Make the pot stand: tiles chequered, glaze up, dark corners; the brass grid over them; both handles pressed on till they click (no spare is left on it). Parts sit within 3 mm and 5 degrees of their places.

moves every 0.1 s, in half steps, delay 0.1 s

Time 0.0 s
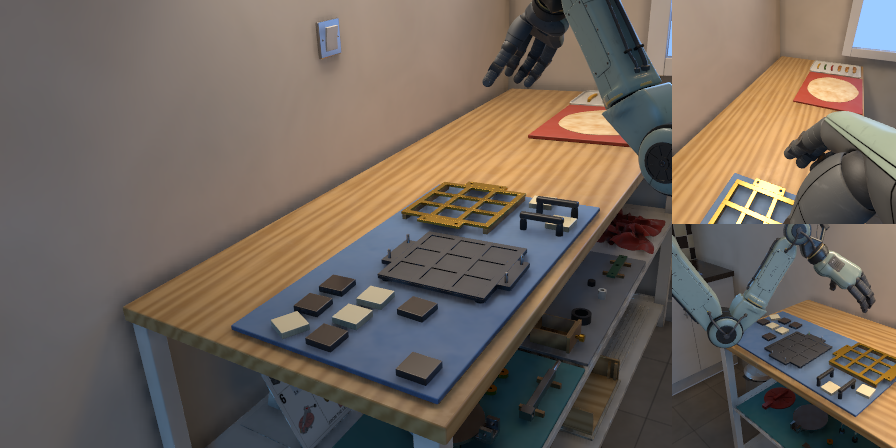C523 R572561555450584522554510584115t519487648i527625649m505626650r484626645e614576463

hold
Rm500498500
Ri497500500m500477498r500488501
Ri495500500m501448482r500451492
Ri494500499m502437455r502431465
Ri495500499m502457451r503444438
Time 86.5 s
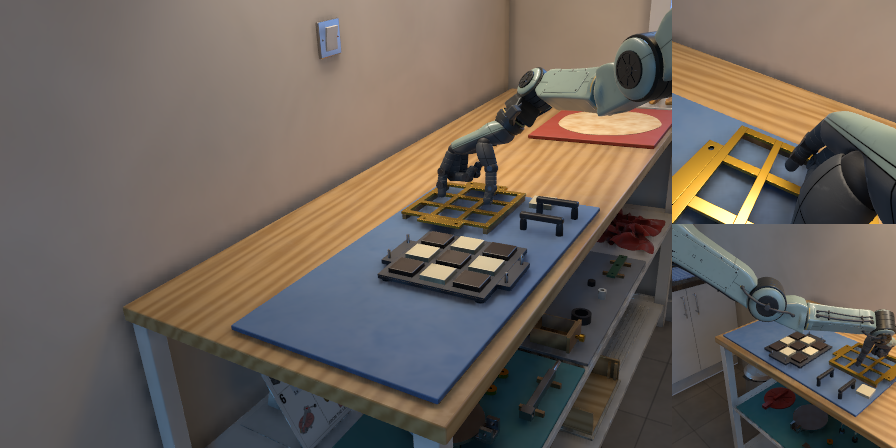C523 R558627576480594473420500560060t519502649i519610650m508553590r487549579e617551498

R500514500
R500506500
hold
R500500500
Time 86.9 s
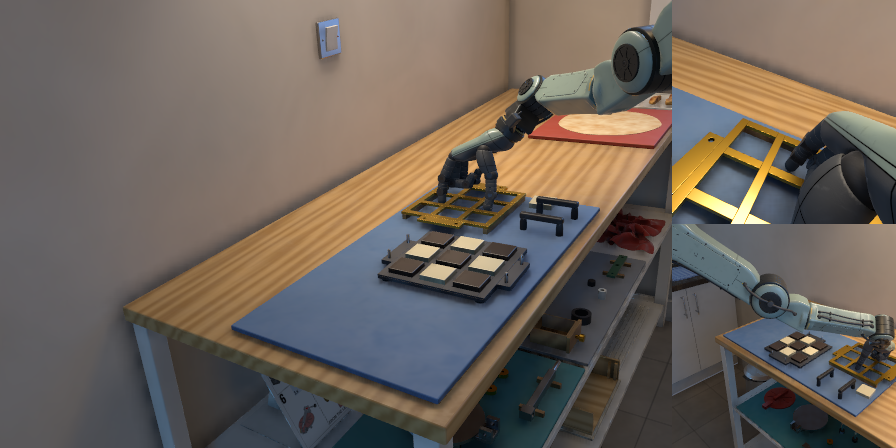C523 R558630576480594473420500560060t519502649i519610650m508553590r487549579e616549499

hold
Rt500502500i500499500
Rt500505500i500496500
Rt500508500i500492500
Rt500510500i500490500
Rt500511500i500490500
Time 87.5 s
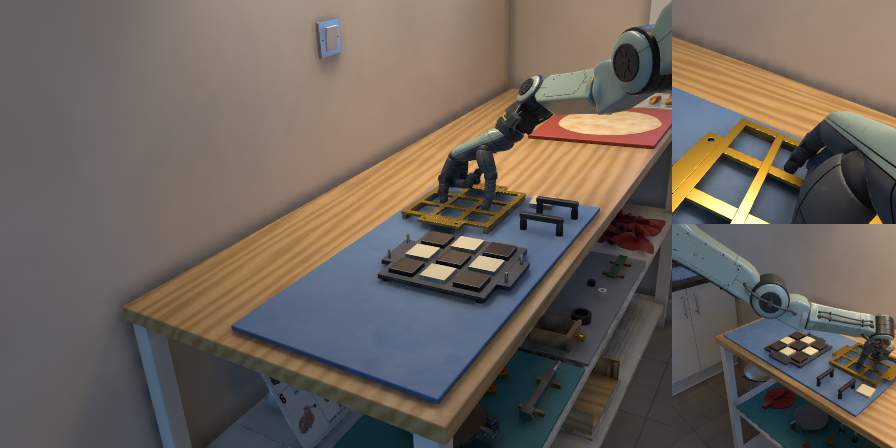C523 R558631576480594473420500560050t519509649i519603650m508553590r487549579e616549499

Rt500510500i500501500
Rt501514499i502485499m500500498r500500499
Rt502530496i504467495m500499496r500500496
Rt504543490i506453489
Rt503543490m500500496r500500497
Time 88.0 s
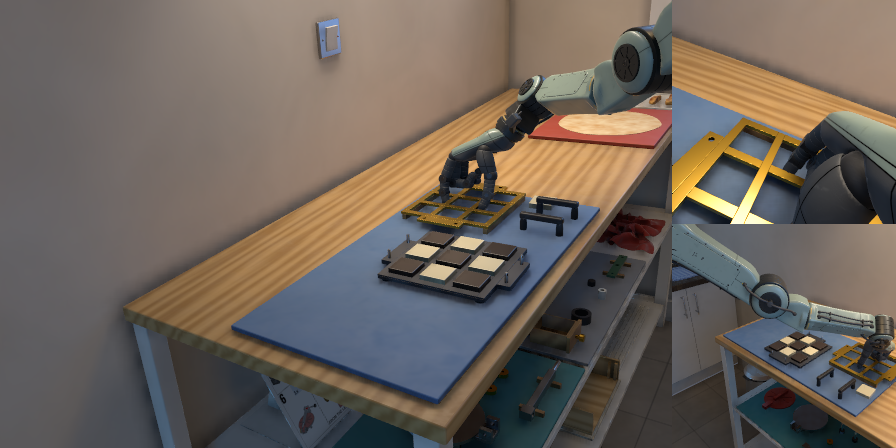C523 R558631576480594473420500560043t520514649i520600650m508552588r487549578e616549499

Rt503547488i505453487m500500496r500500497
Rm500500496r500500497
Rm500500496r500500497
Rt505546488m500500496r500501497
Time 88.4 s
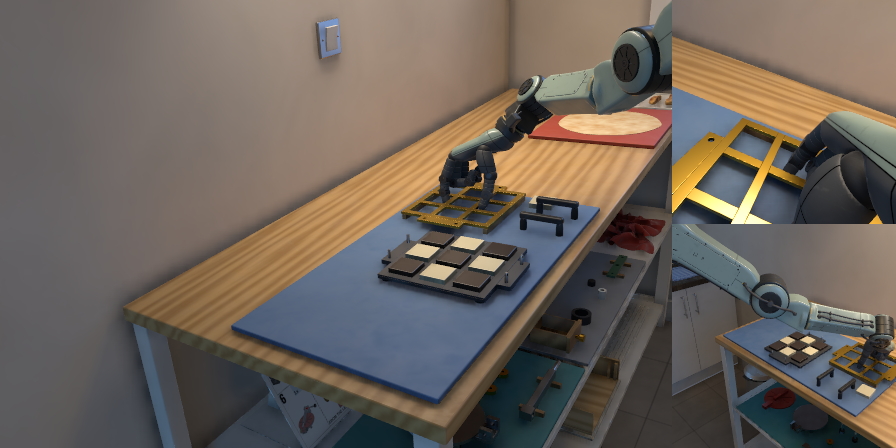C523 R558631576480594473420500560042t519514649i518599650m508552582r487549573e616549499

hold
R500498500m500501497r500501497
R500488500
R500474500
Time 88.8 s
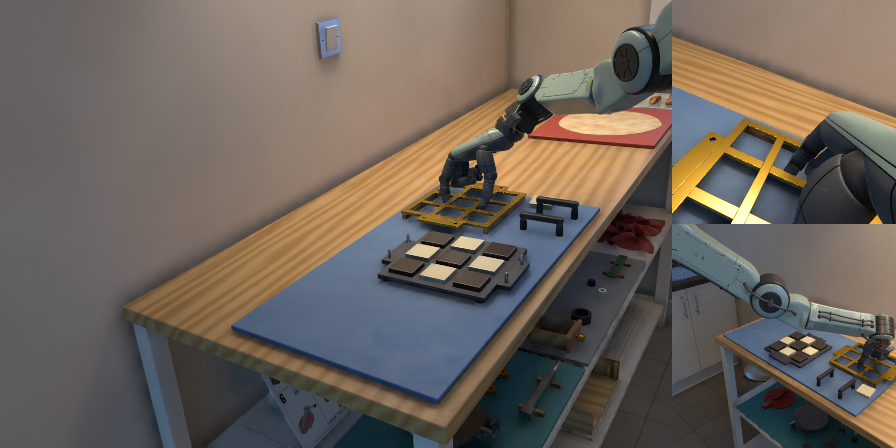C523 R558630576480594473420500559043t519514649i518599650m508552578r487550570e616549499

R498464500500502500500t504546488m500501499r499502499
R499462496500504500500
R500460488500510500500
R496466478500514502500
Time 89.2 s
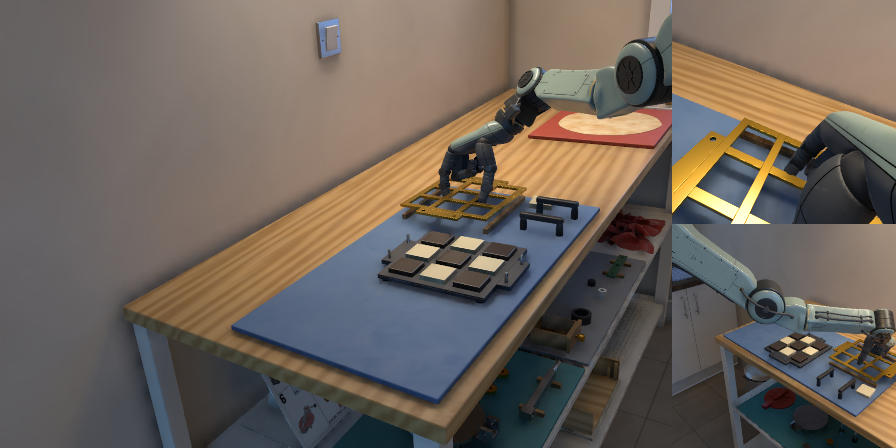C523 R558626576480594473420500561043t519514649i518599650m508554576r486552568e617554495

R492474469500518502500
R492480463500522500500
R492480461500526500500
R489482457500528500500
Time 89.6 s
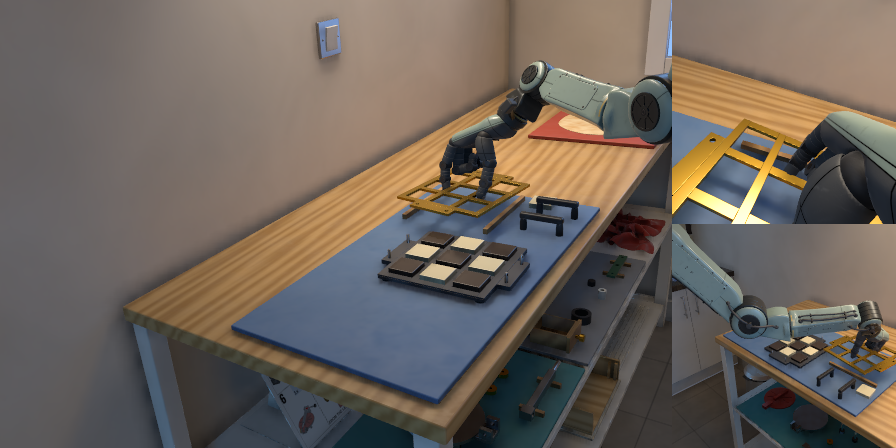C523 R556621570476594476430500571043t519514649i518599650m508554576r486552568e618566482

R488482451500530500500
R489484447500532500500
R486486444500534500500
R486488444500534500500
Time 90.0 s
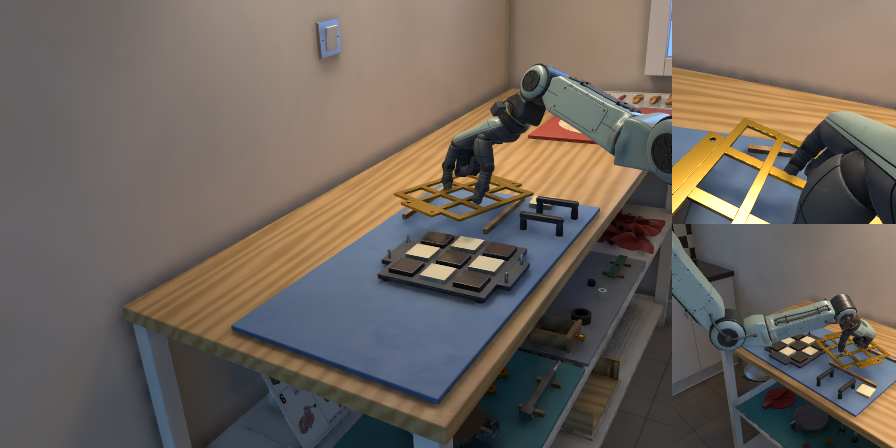C523 R554619560472594482448500586043t519514649i518599650m508554576r486552568e619576466

R487488446500534502500
R487488446500534502500
R486490444500534500500
R486492444500534500500
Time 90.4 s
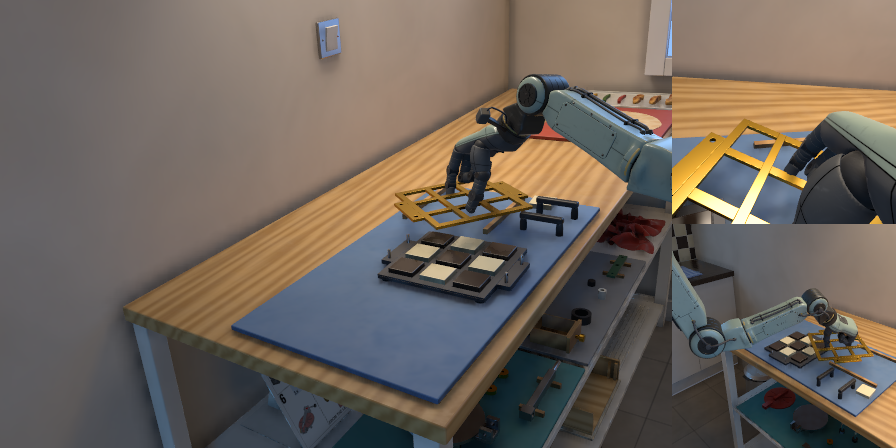C523 R550618548467594491473500596043t519514649i518599650m508554576r486552568e621582450

R486494444500534500500
R486494444500536500500
R484494444500536500500
R484496444498534500500
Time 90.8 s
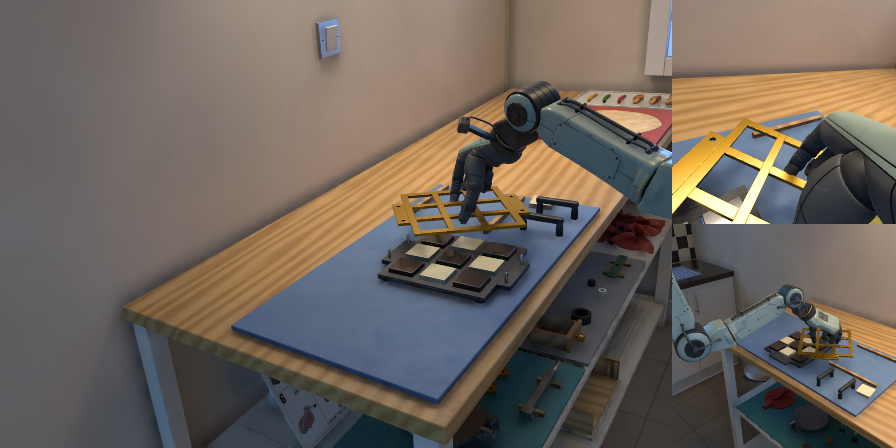C523 R547617536466594500500500600043t519514649i518599650m508554576r486552568e622585439

R487498446498534500500
R487500446500534500500
R487500447500532500500
R488500451498530498500
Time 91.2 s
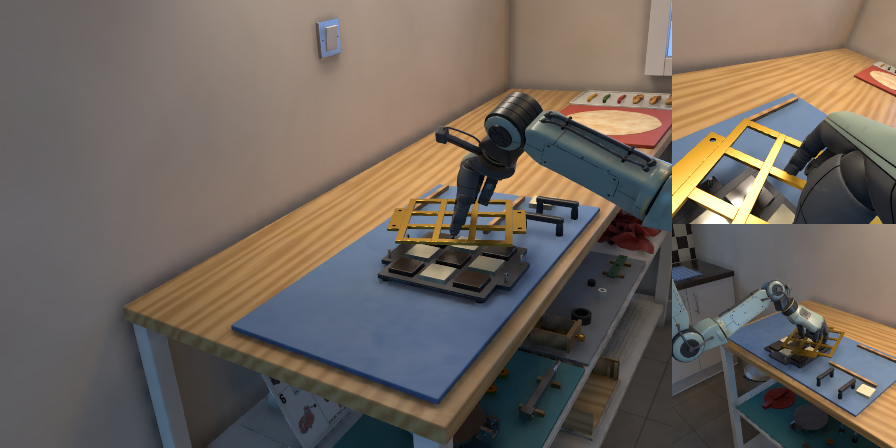C523 R544618524467594510527499596043t519514649i518599650m508554576r486552568e622586433

R489502457498528498500
R488502462500524500500
R491504465500520500500
R494506471498518500500
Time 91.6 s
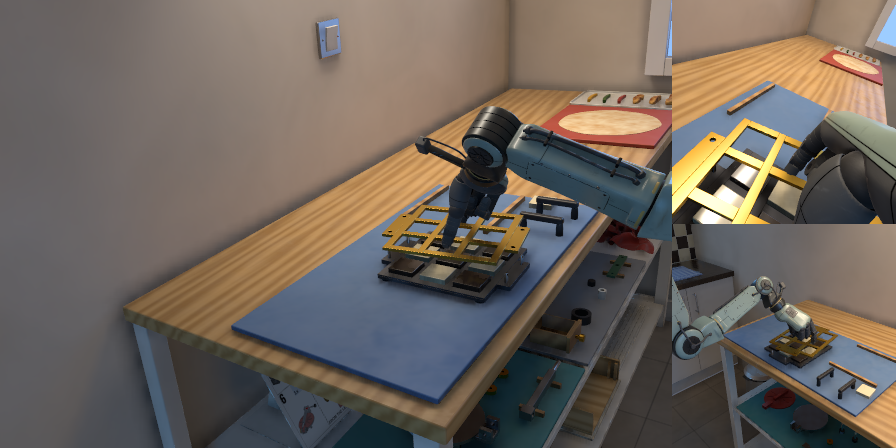C523 R541619514470594517547499588043t519514649i518599650m508554576r486552568e620586431

R496508478498514500500
R497508484498508498500
R498502492498504498500
R502496498500502500500t503546488
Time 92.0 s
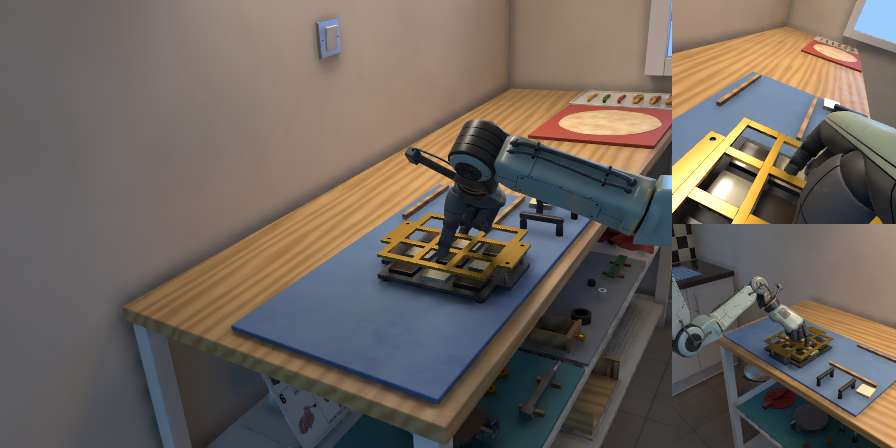C523 R540622509472594519556500583043t519514649i518599650m508554576r486552568e617585431

hold
R502494498
hold
hold
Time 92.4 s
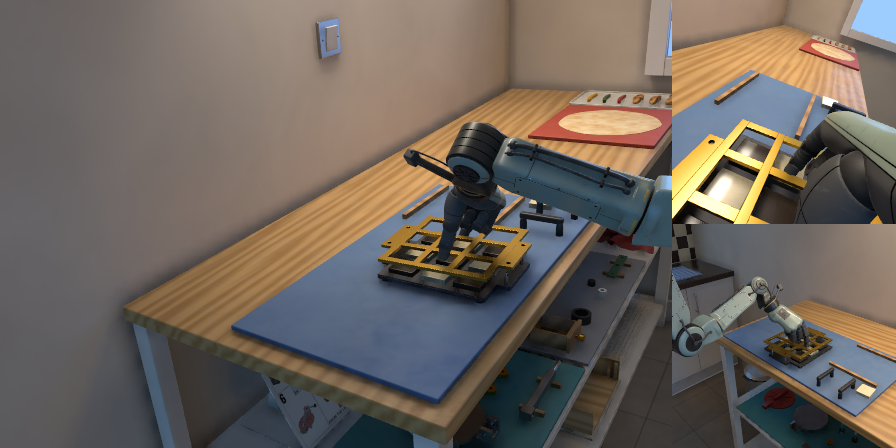C523 R540623509473594519557500582043t517514649i518599650m508554576r486552568e617585431

R500498500
R500500500500500502500
R502500500
R502500498498502502500
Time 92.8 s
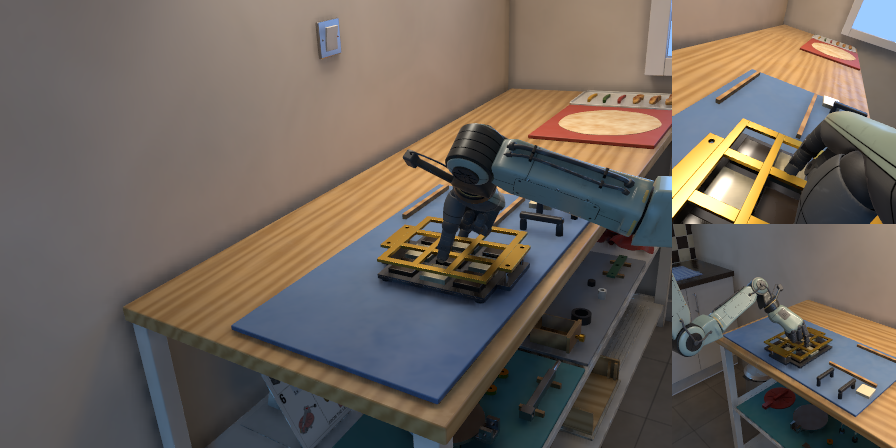C523 R540623509472594519557500582043t517514649i518599650m508554576r486552568e617585431

R502500498
R500500500500500502500
R502500500
R502500500t507546488
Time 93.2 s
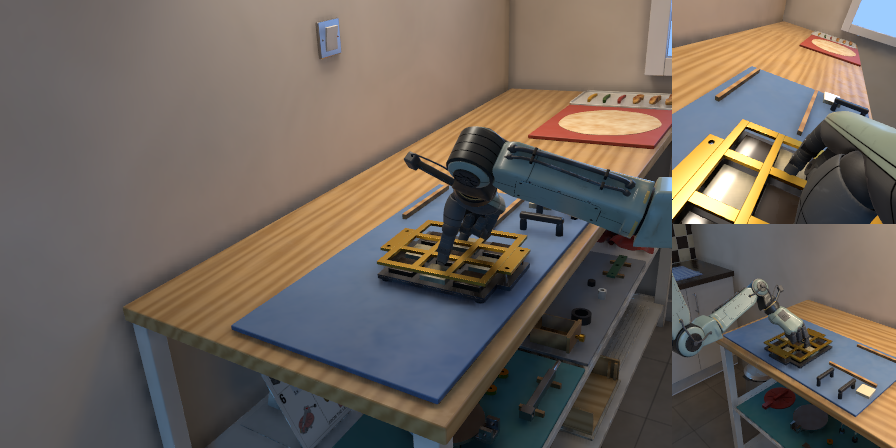C523 R540625509471594519557501582043t517514649i518599650m508554576r486552568e617585431

hold
hold
R502500498t504536493i506464493
Rt501512499i502487499
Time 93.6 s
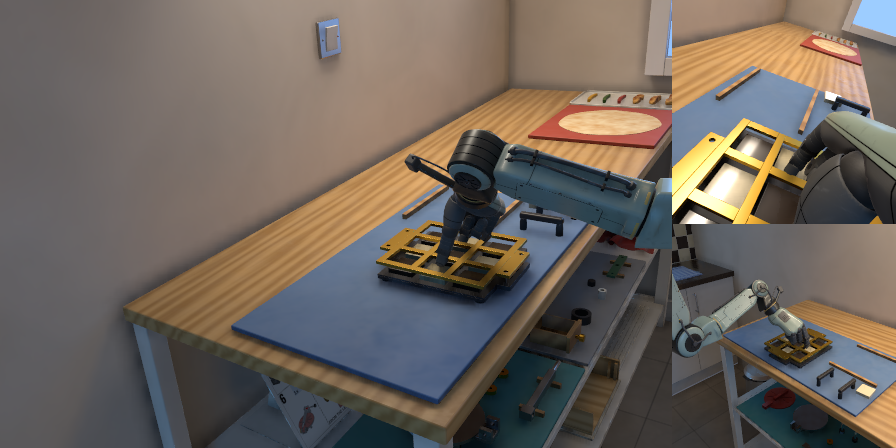C523 R540626509471594519557501582043t518514649i518599650m508554576r486552568e618585431

Rt499500500i500501500
R500500500t499500500
Rt500497500i500503500m500500501r500499501
Rt501493500i500506500m500499506r500498505
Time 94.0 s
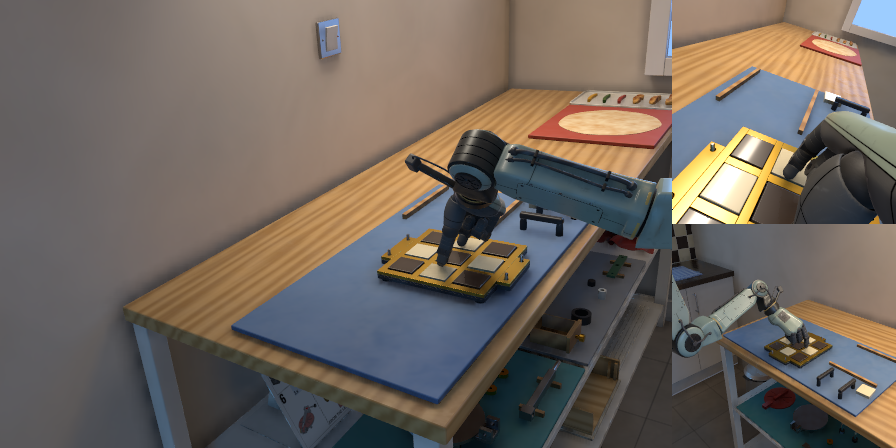C523 R540626509471594519557501582042t517515649i518599650m508554576r486552568e618585431

Rt502493500i501508500m500498509r501497508
Ri501506500m500499509r501497508
Rt501498500m500500506r500499506
Ri500499500m500500504r500500504
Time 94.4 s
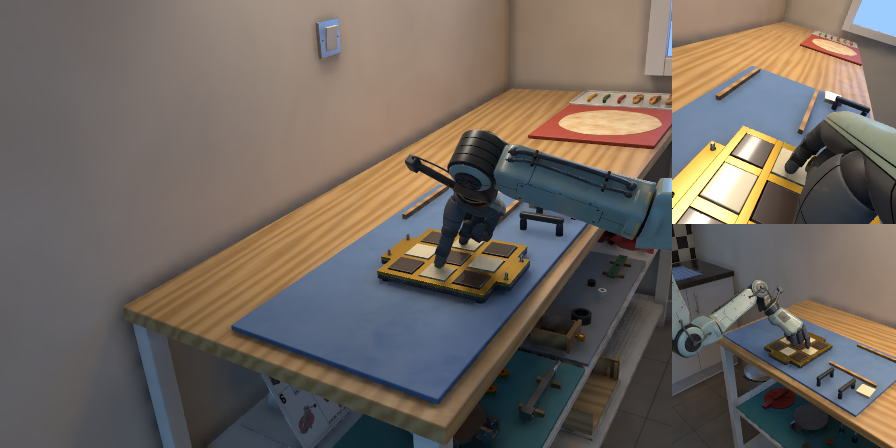C523 R540626509471594519557501582053t519508649i519607650m508552585r487549576e618585431

Rt500501500
R500498500i500498500
Ri500498500
R500496500
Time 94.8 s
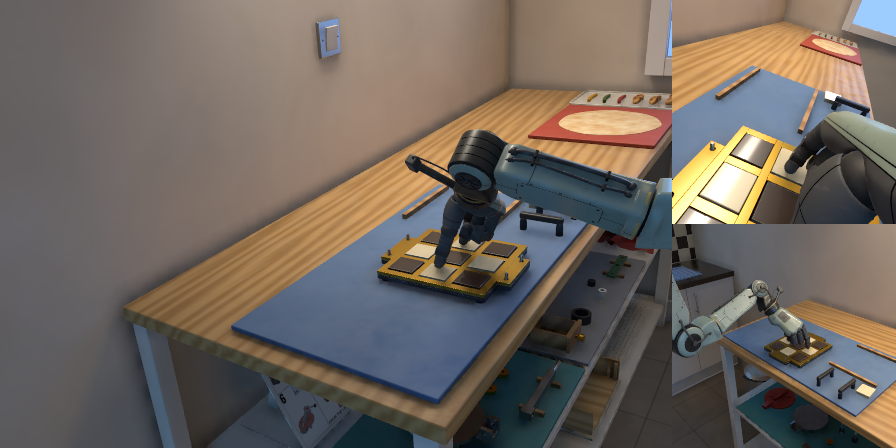C523 R540626509471594519557501582052t519508649i519606650m508552589r487549579e618585431

R500492500
R500484500
R500476500
R500470500
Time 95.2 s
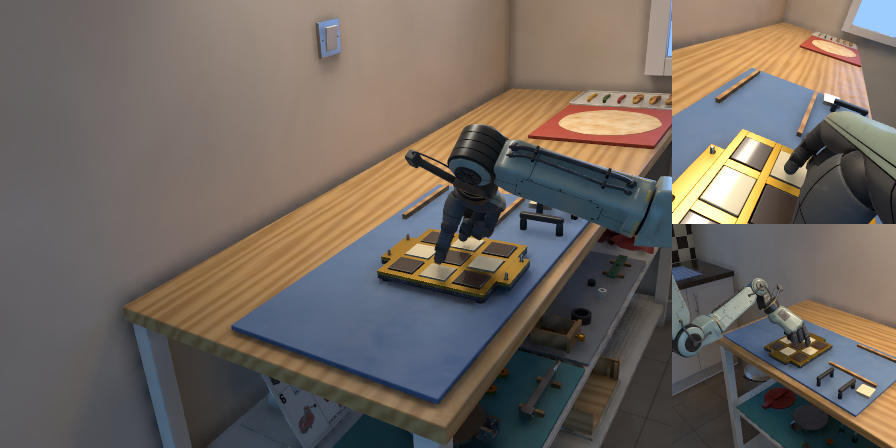C523 R540623509471594519557501582051t519508649i519605650m508552589r487549579e617585431

R500470500
R500482500
hold
hold
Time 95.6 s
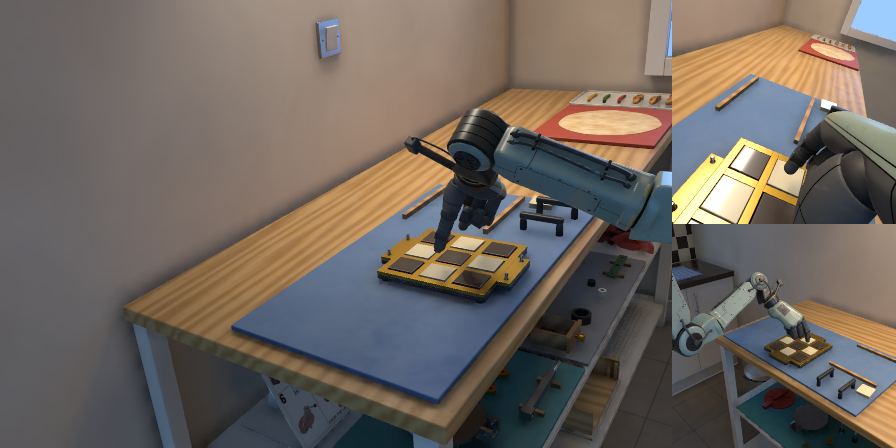C523 R540618509471594519557501582051t519508649i519605650m508552589r487549579e617585431

hold
Rt500498500i501503500m500500505
Rt500491501i505510501m498507527
Rt500484500i507515501m498527549
Rt500483498i505513499m501564550
Ri503508499m503557530
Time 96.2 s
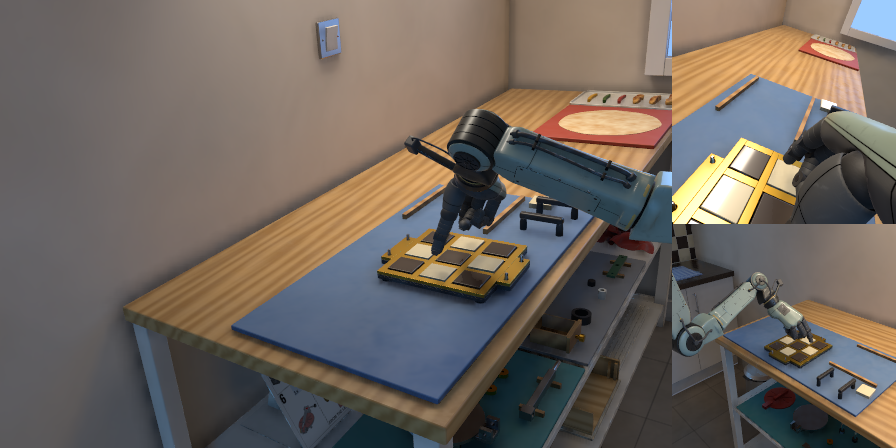C523 R540618509471594519557501582080t519495649i526620650m507568632r487549579e617585431

Ri505505499m501539507
Rm500518500
hold
R500498502t500506501i500496501m500496500
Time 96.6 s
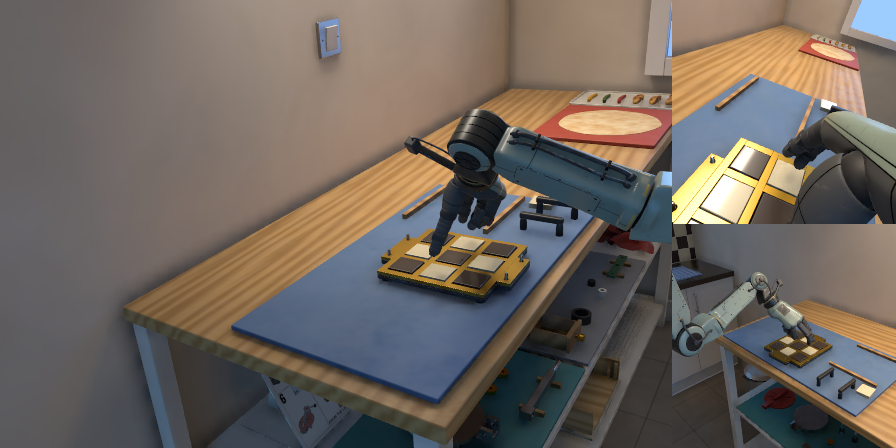C523 R540618509471594519557501582115t519488647i531626649m508623650r487549579e617585431

R505492505t500510501i500492501m500489500
R514486509t500512501i500490500m500488500
R525486513500500498500t500511500i500491500m500490500
R532488518t500510500i500491500m500490500
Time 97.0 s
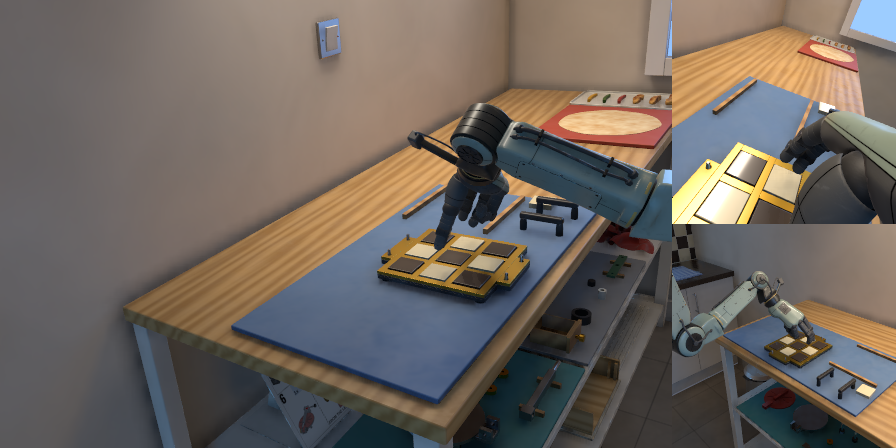C523 R542616511471594519557501582095t519500649i531615650m508612650r487549579e617585432

R537490523500502498500t500510500i500490500m500490500
R542494526499502496500t500510500i500490500m500489500
R544494528t500511500i500490500m500489500
R544496526500500498500t500510500i500490500m500489500
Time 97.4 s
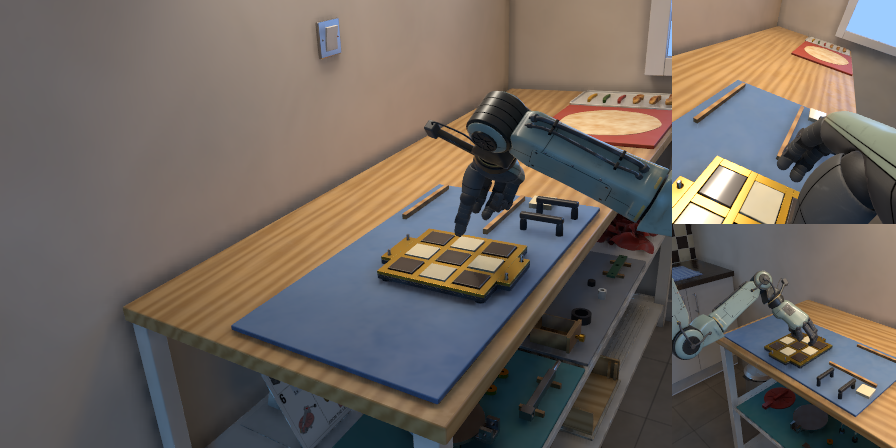C523 R551614516473595518558501582069t519512649i531602650m508598650r487549579e620586432

R544496526500502498500t500510500i500489500m500490500
R546498527t500509500i500489500m500490500
R546498527500500498500t500509500i500489500m500495500
R544500528499500496500t500508500i500494500m500495500
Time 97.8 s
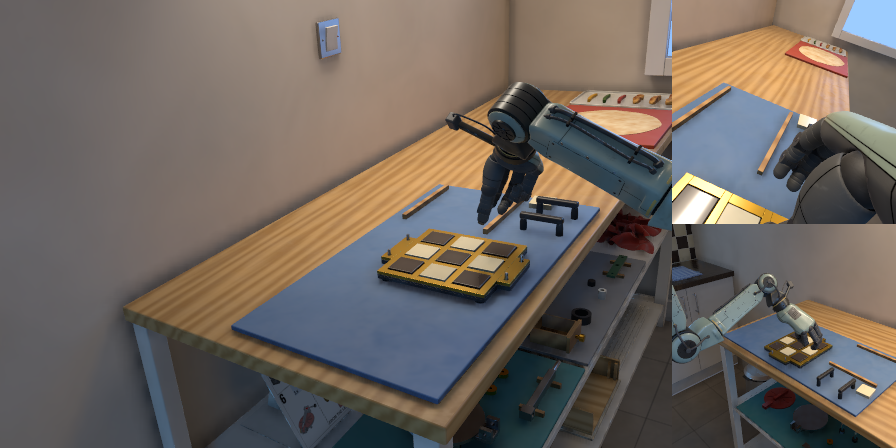C523 R561614522474595518558501581043t519525649i531588650m508585650r487549579e623586431

R544500528499502496500t500503500i500495500m500496500
R544500526t500499500i500499500m501500500
R544502526500502498500t501508498i500494499m500496499r500500499
R544504528499502496500t500501500i500498500m500499500r500500501
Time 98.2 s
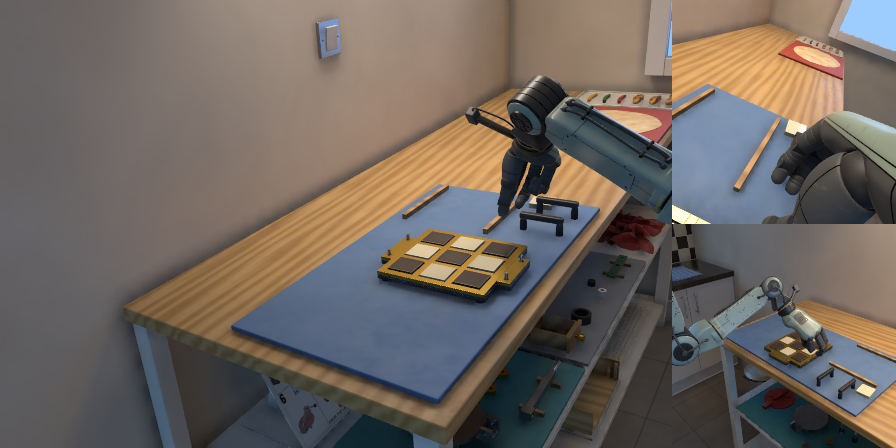C523 R571614528476596517559501581034t519529649i531582650m508582650r487549579e626586431

R544504526t501504499i500497499m500498499r500499500
R544506526500500498500t500498501i500501501m500501501r500500501
R544508526500502498500i500501500
R540510525500502498500
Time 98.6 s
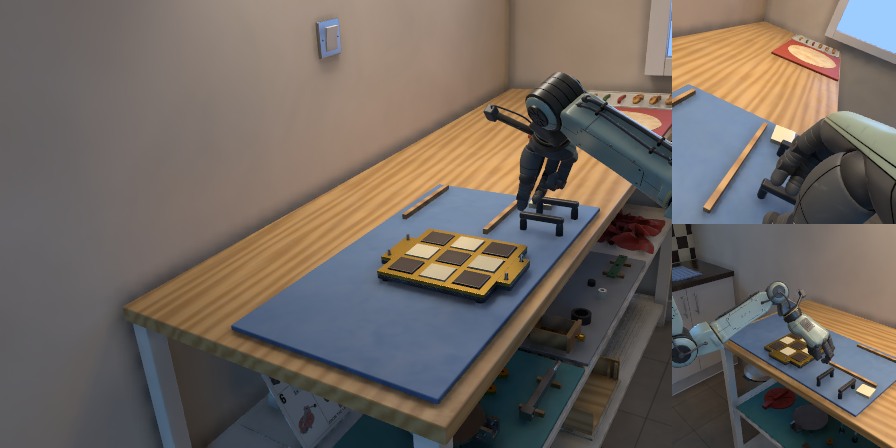C523 R581615534477596516559500581029t520532648i531580650m508580650r487548580e628587431

R533510520500500498500
R528512515
R518514511500502498500
R509512506
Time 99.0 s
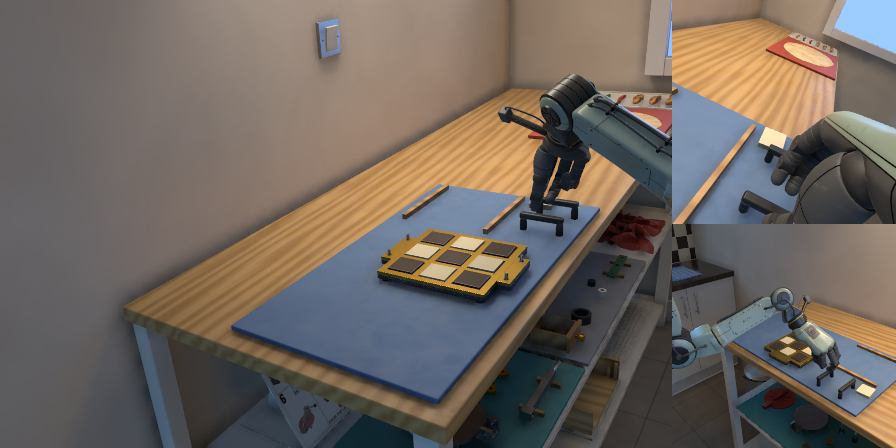C523 R588618538478596515559500580030t519531649i531580650m508581650r487548580e629587432

R503506504
hold
hold
R500514498
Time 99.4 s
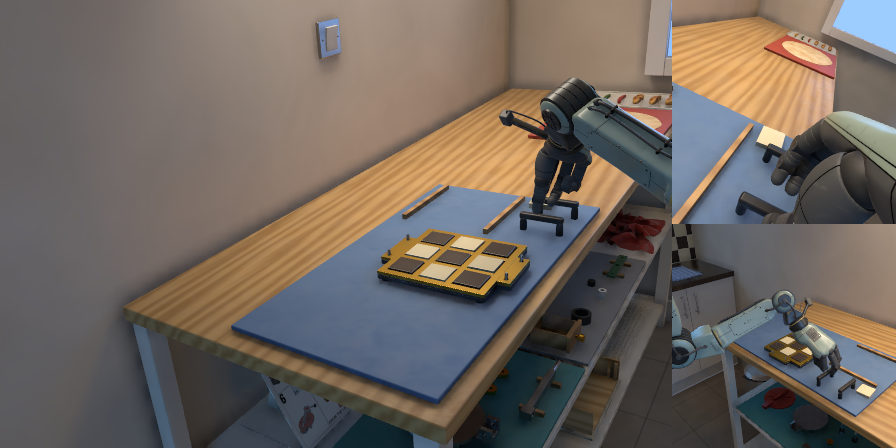C523 R588619539479597516560500580030t519531649i531580650m508581650r487548580e629587432

R502528500500498500500
R502528500
R500522500
R498518500
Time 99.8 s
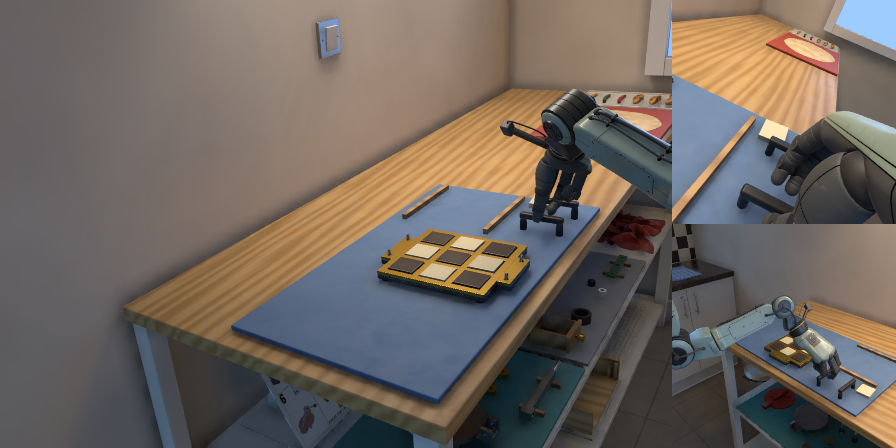C523 R589624539479597515559500581030t519531649i531580650m508581650r487548580e630587431

R500514500
R500508500
hold
hold
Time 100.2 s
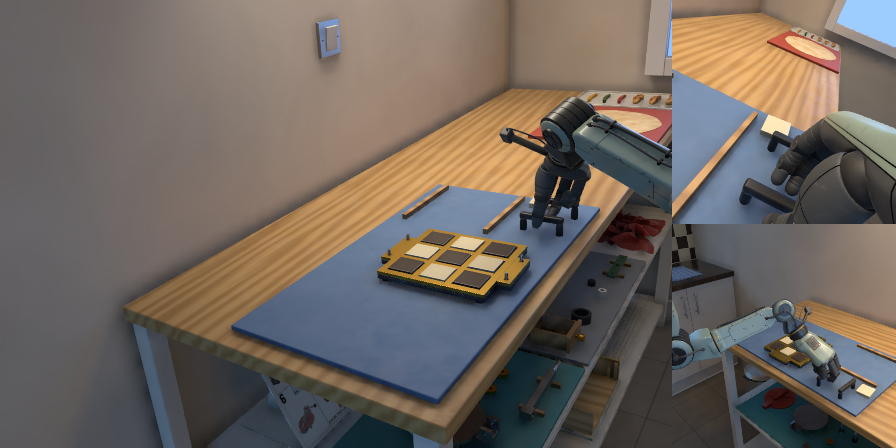C523 R588627539479597515559500581030t519531649i531580650m508581650r487548580e630587430

hold
Rt500504500i500497501m500496500
Rt500506500i500496501m500494500
Rt500506500i500495500m500494500
Rt500505500i500493500m500494500
Rt500505500i500493500m500494500
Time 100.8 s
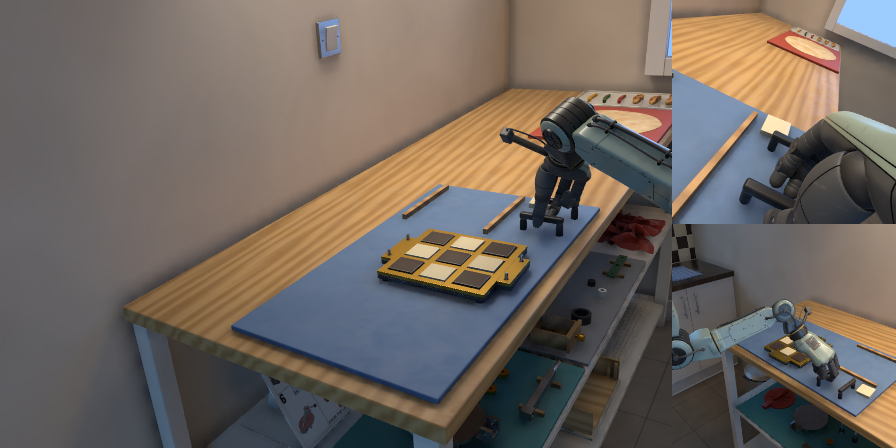C523 R588627539479597515559500581020t520537649i531576651m508575650r487548580e630587430

Rt500505500i500493500m500494500
Rt500505500i500492499m500494499
Rt500505498i499496498m500497498r500500499
Rt501514495i498493497m499494496r500500497
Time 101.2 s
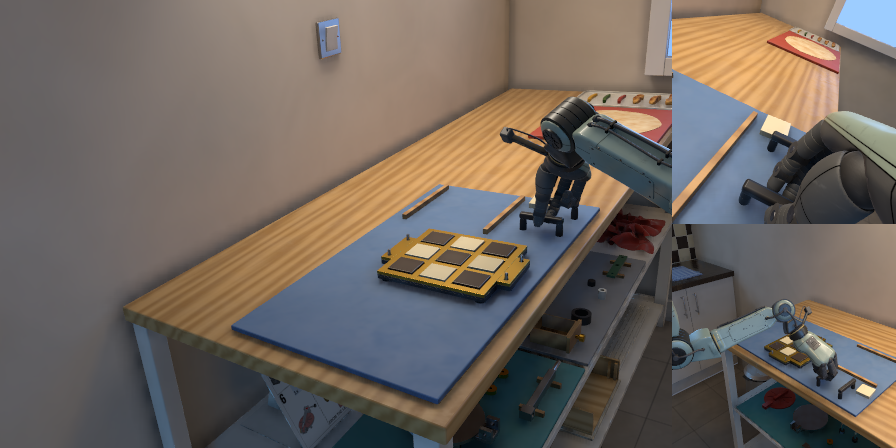C523 R589627539479597516559500580011t520540650i531569651m508570651r487548580e630587430

Rt502523491i498490496m499491495r500500496
Rt503524491i498489496m499490495r500500496
Rt503522492r500500497
R500490500r500500497
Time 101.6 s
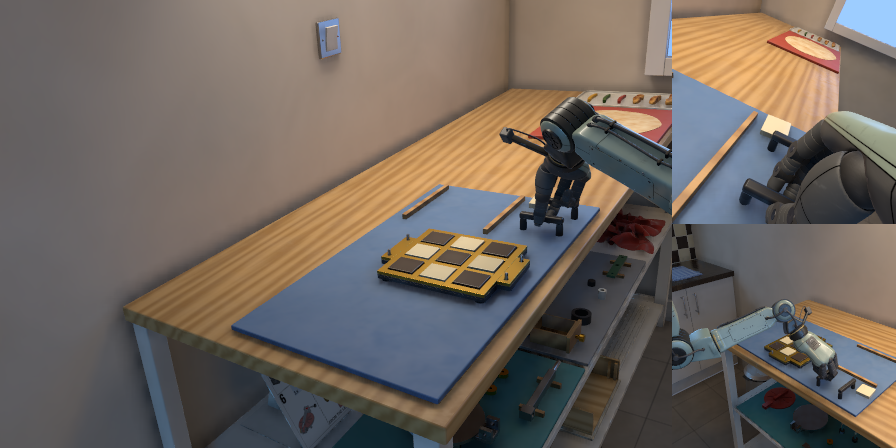C523 R588627539479597515559500580008t520542648i531569650m508569650r487549576e630587430

R500476500i498488495r500500497
R496466499500498500500r500501497
R489462498500494500500r500501497
R477462497500486500500
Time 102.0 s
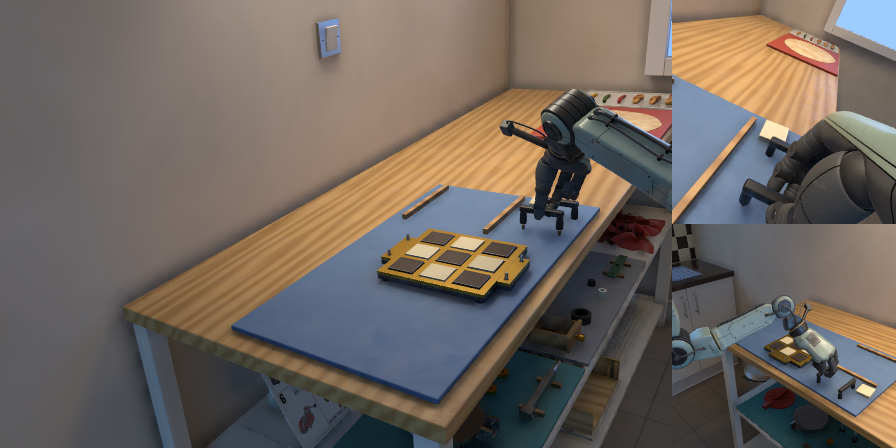C523 R588622539479597515559500581008t520542648i531569650m508569650r487549572e630587431

R462468494500474500500r500501497
R451474492500466500500
R445480493500466500500
R445484493500466500500r500501499
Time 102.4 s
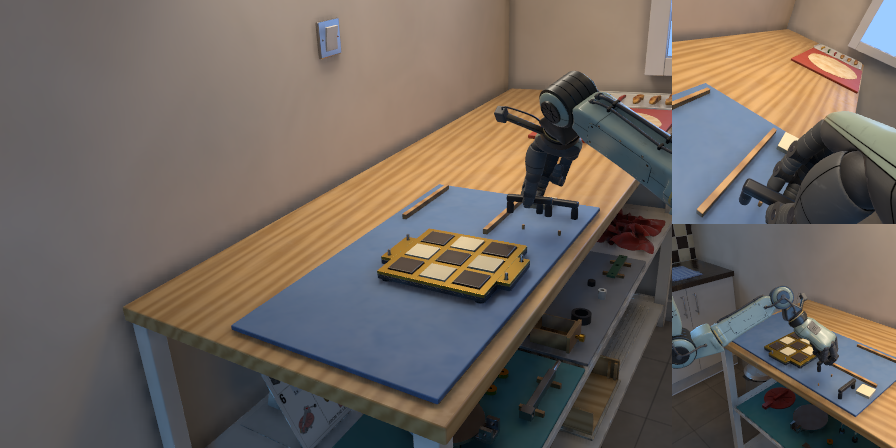C523 R580615537477597512544500590008t520542648i531569650m508569650r487550569e629587432

R445490491500464500500
R445492491500464502500
R445492493500464502500
R445492493500464502500
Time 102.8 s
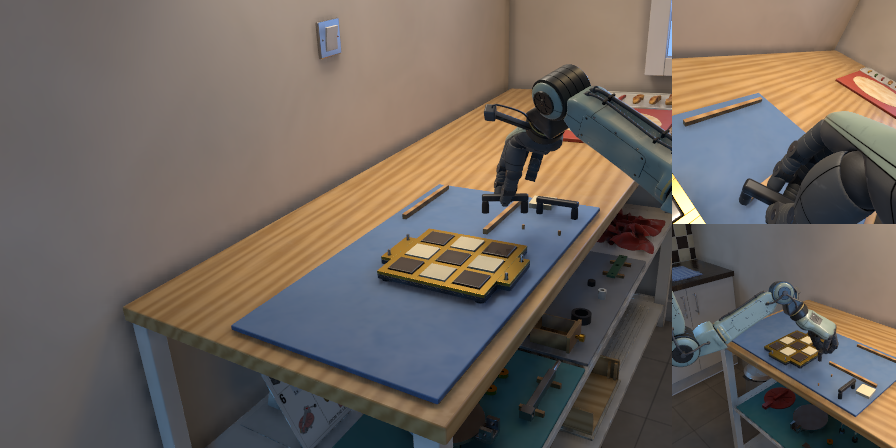C523 R568613535475597505518500598008t520542648i531569650m508569650r487551568e627586434

R445494491498464500500
R445496493500464500500
R445496493500464502500
R447498490498466502500
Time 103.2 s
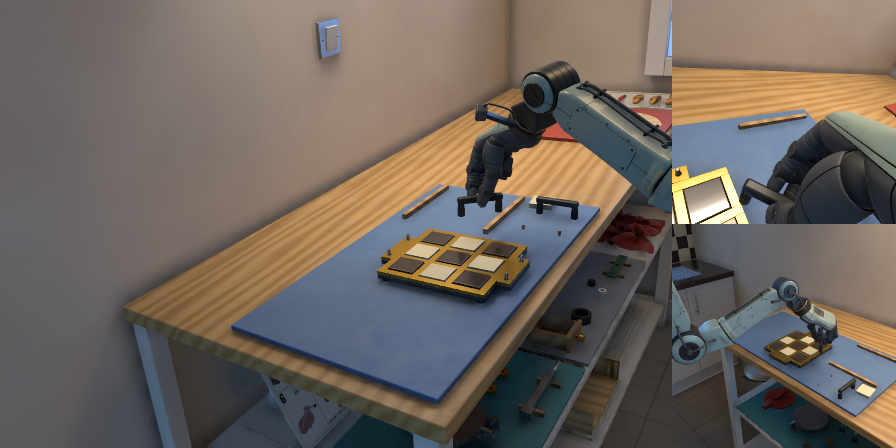C523 R556611533475597498490500600008t520542648i531569650m508569650r487551568e624585438

R445498493500466502500
R445500493500464500500
R445500493500464500500
R445502491500464502500
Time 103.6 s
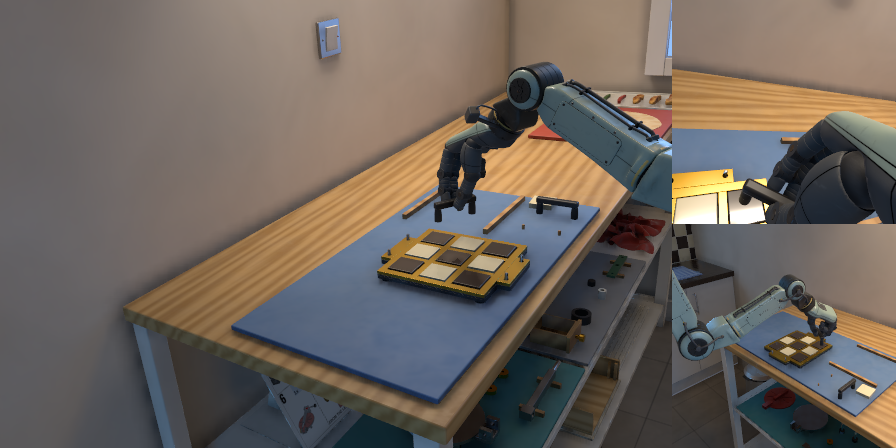C523 R543611531476597491464500593008t520542648i531569650m508569650r487551568e620584443

R443502491498466502500
R443504491498466500500
R445506493500464500500
R447508492500464502500
